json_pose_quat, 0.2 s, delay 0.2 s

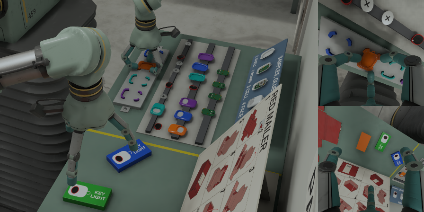R 464 -410 220, 0 0 -100, 0 100 0, 142, tips 0 -82 147, 71 41 147, -71 41 147. L 355 140 5, 0 0 -100, 88 -47 0, 47, tips 0 31 133, 28 -16 134, -26 -15 133. Camera 821 -1009 946, -26 70 -66, 93 36 2
{"right": {"position": [0.464, -0.410, 0.220], "rotation": [0.002, -0.001, -1.000, -0.001], "gripper": 0.142, "thumb": [0.000, -0.082, 0.147], "index": [0.071, 0.041, 0.147], "middle": [-0.071, 0.041, 0.147]}, "left": {"position": [0.355, 0.140, 0.005], "rotation": [0.001, 0.857, 0.515, 0.001], "gripper": 0.047, "thumb": [0.000, 0.031, 0.133], "index": [0.028, -0.016, 0.134], "middle": [-0.026, -0.015, 0.133]}}

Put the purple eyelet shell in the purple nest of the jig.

{"right": {"position": [0.464, -0.411, 0.220], "rotation": [0.001, -0.001, -1.000, 0.000]}, "left": {"position": [0.355, 0.141, 0.011], "gripper": 0.049, "thumb": [0.000, 0.032, 0.133], "index": [0.028, -0.016, 0.133], "middle": [-0.028, -0.016, 0.133]}}
